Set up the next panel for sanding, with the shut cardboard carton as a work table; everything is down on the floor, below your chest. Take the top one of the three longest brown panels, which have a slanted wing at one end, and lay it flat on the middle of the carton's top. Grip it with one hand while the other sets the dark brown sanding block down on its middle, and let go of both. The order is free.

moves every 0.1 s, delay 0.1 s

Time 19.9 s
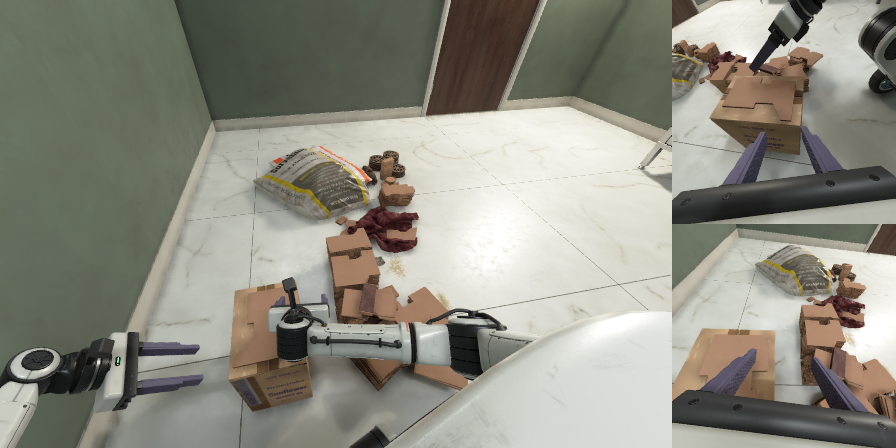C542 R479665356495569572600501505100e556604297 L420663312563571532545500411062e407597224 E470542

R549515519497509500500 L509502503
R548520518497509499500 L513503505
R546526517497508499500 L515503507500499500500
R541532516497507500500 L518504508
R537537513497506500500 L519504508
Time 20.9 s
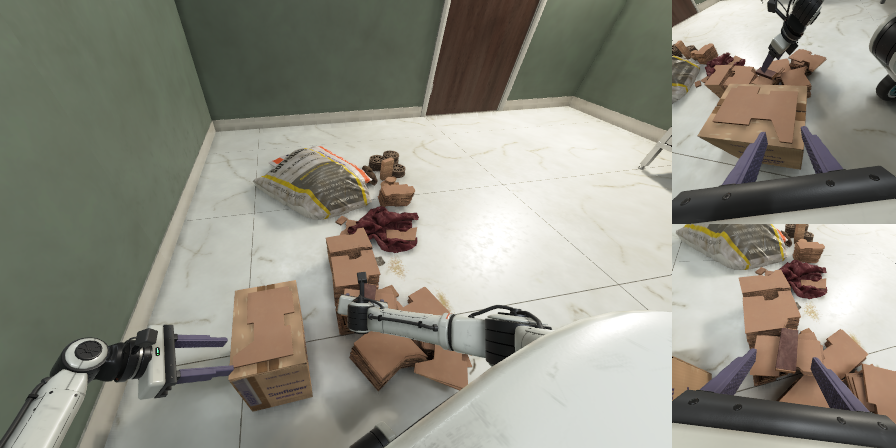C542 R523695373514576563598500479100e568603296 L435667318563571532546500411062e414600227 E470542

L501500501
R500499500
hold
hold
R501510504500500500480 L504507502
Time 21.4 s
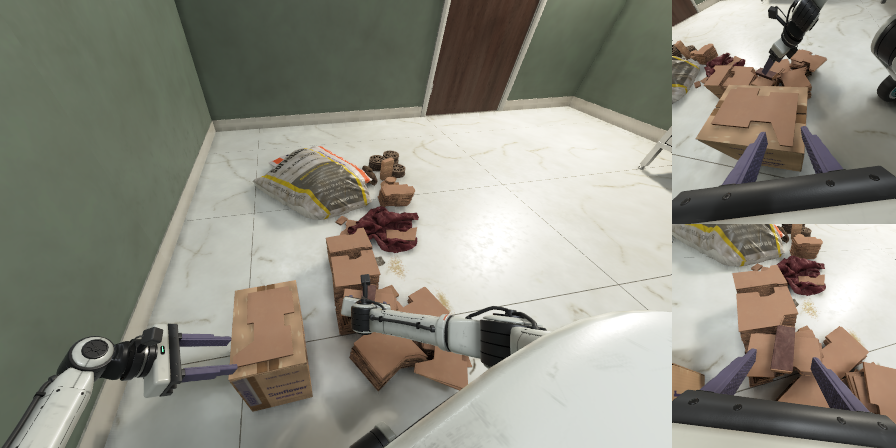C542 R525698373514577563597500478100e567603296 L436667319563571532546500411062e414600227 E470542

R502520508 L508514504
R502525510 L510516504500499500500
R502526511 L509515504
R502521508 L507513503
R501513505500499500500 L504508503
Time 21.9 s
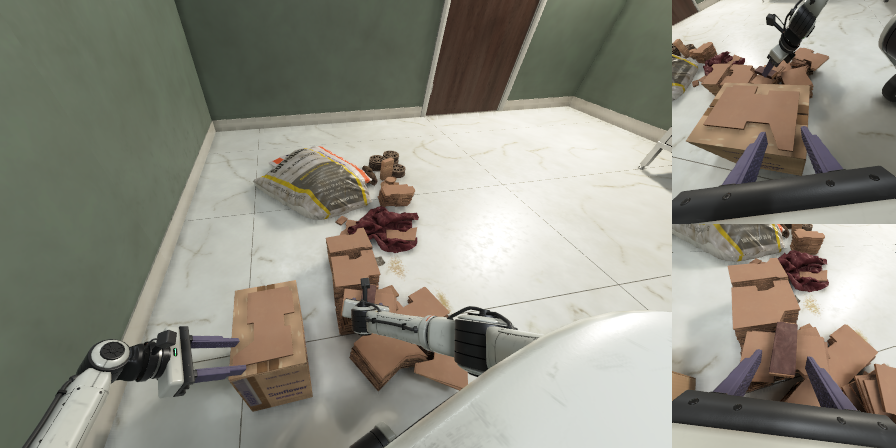C542 R526708378514577563597500478080e554604297 L440673320563571533546500411062e418600230 E470542

R501506503 L502504501
hold
L500500500
R501500500500500500460 L500500500500500500472
R501501500500500500460
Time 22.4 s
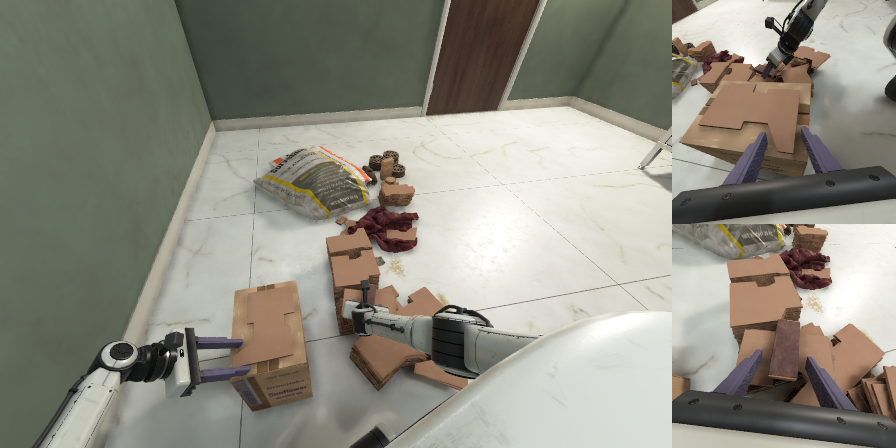C542 R526712379514577563598500479080e548604297 L441676321563571533546500411062e419600232 E470542

R500500499500500500460
hold
R501500500500501500460
R500501501500500500490
R500500500500500500490
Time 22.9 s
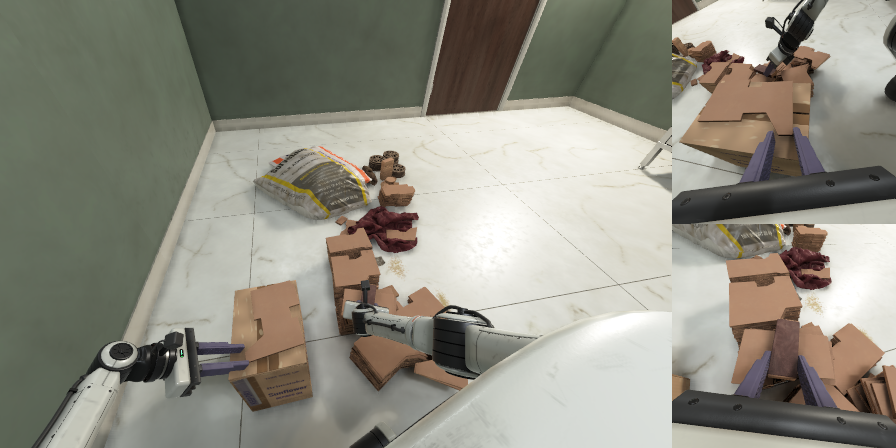C542 R527712379514577563598500478048e548604297 L441676321563571533546500411034e419600232 E470542

R500500500500500500490
hold
hold
hold
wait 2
R499492498 L501489502501502503500
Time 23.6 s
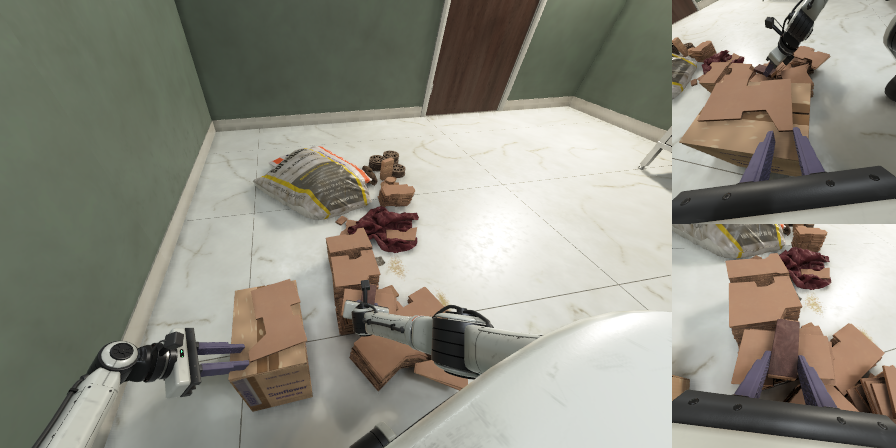C542 R527712379514577563598500478048e548604297 L441676321563571533546500411034e419600232 E470542

R499481496 L503479503502505507500
R498472496502496500500 L505478503504507510500
R495469495503492501500 L506484503505509512540
R494474495504489501500 L505488505505510513540
R492480497505486501500 L505491506505510514540
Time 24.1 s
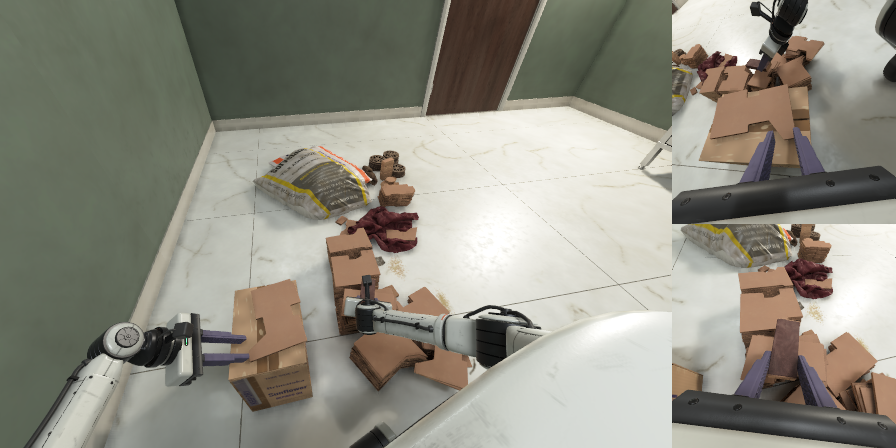C542 R525699377508575566599501486048e565603297 L443667323554579531534513407034e417601229 E470542

R491486498505486501500 L506494505505510514540
R492488497505486500500 L506495505505510513540
R492489497504486500500 L506495506505510513540
R491489497503485500500 L505495506505510514540e498496505
R490489497502485500500 L505497506505510514536e498496505
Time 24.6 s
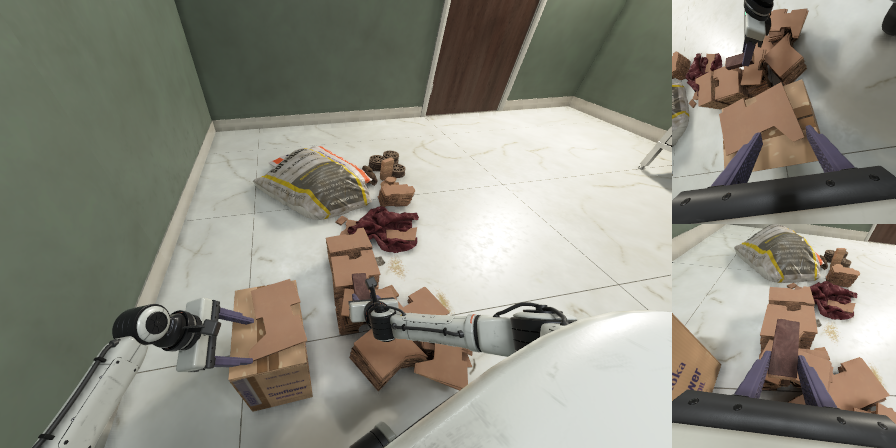C542 R521692375489569571599502513048e578600296 L446663326537588530511528405091e417600230 E470542

R490489497501485500500 L505498506505510514500
R491489496501485500500 L506498506505510513500
R491488497501485500500 L505498506505510514500
R490488496500485499500 L505499506505510514500
R490489496500485499500 L506499506506510514500
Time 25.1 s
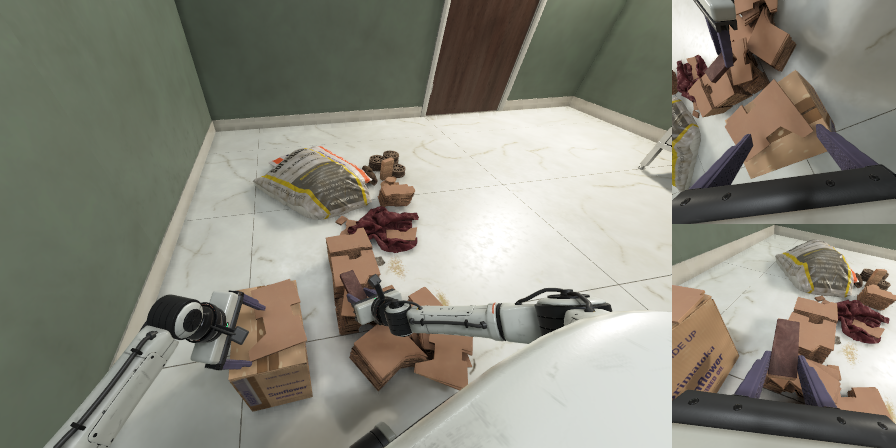C542 R516686373469568567591500541048e587594299 L449662329519592533483536408116e417598234 E470542

R491489496500485499500 L505500507506510514500
R491489496500486499500 L505500507505509513500
R491489496499486499500 L505500507505509513500
R490489495499485499500 L506501506505510514500
R491489495499485498500 L506501506505510514500
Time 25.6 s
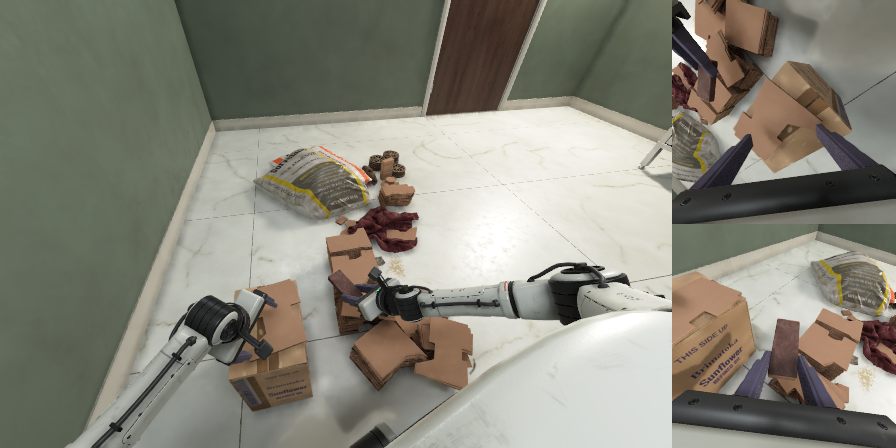C542 R510680371454569555576499565048e591585305 L452662333502591541457538418116e420598236 E470542

R491489495499485498500 L506501507505510514500
R492488495499485499500 L506502507505510514500
R492489494499485499500 L506502507505510514500
R492489495499486498500 L505503507505510514500
R491489495499486498500 L506503507505510514500
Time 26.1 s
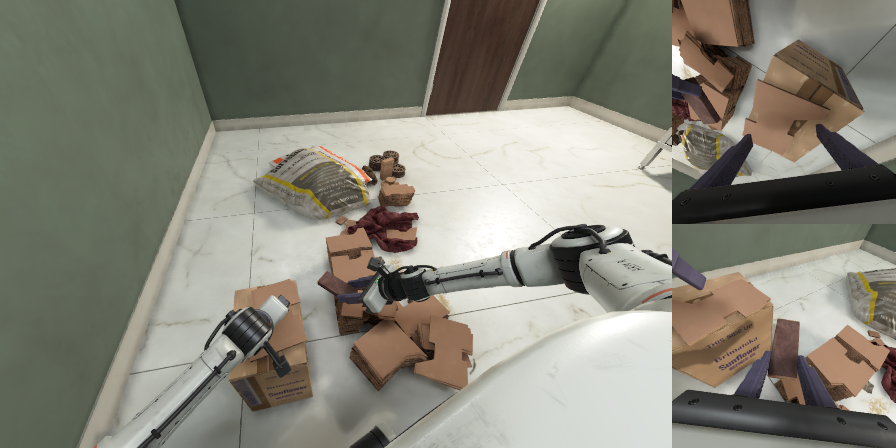C542 R505674367442572539554498584048e592574314 L455663337486585551433530432116e424598239 E470542

R492489495498485498500 L506503507505509513500e506498505
R492489495498485498500 L506502507506509513500
R492489495499486498500 L506502507506510514500
R492489494499485498500 L507503507505510514500
R493489494499485498500 L507503507505510514500
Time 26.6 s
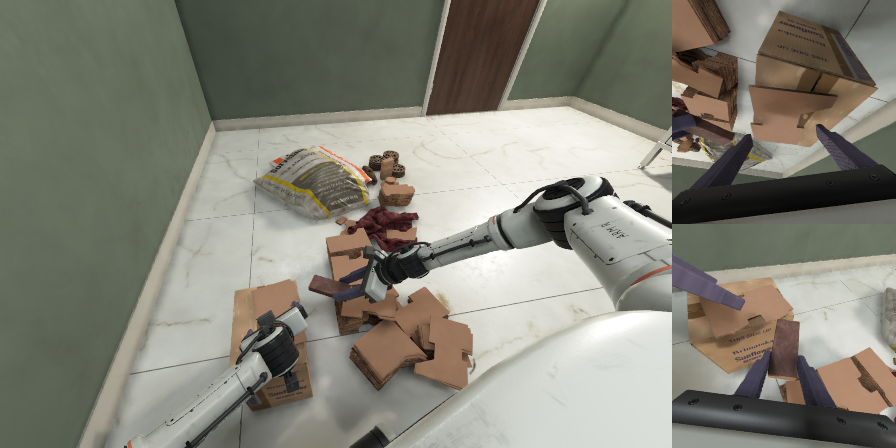C542 R501667365436574520529499596048e585560324 L459665341476574563415516449116e428597241 E470542

R493489494499486498500 L508502507505510513500
R494491495499489499500 L506503506504508511500
R495493497499491499500 L505502505503506509500
R498496498 L502501502502503505500
hold
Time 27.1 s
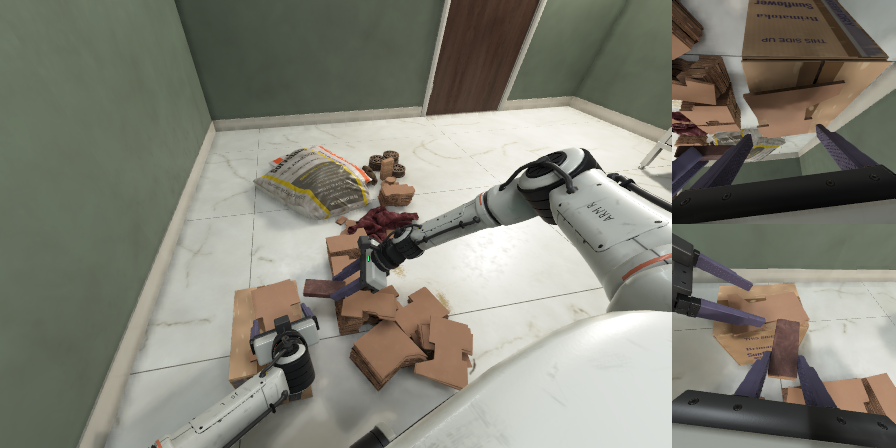C542 R498662362436576505507500600048e578553328 L462666344471563572407500463116e433598243 E470542

hold
hold
L500508500
L500515500
L501518500
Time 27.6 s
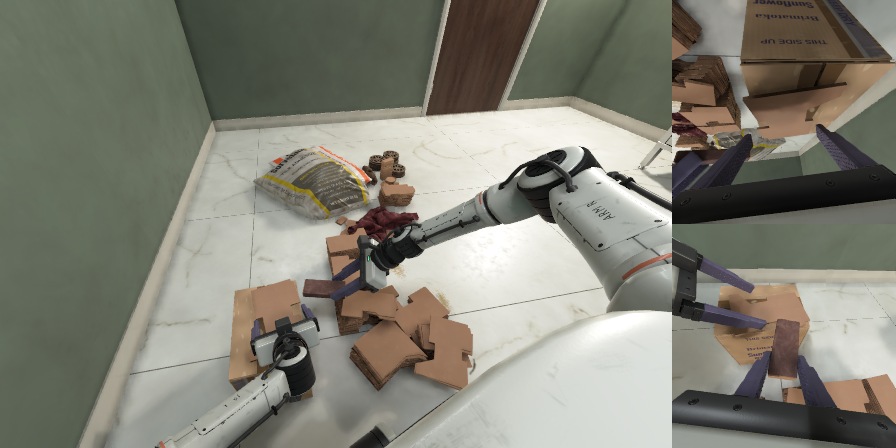C542 R498662362436577505507500600048e577552329 L462668344471563572407500463116e434598243 E470542

L500516500
L500512500500501500500
L500509500
Le501498503
L500501500
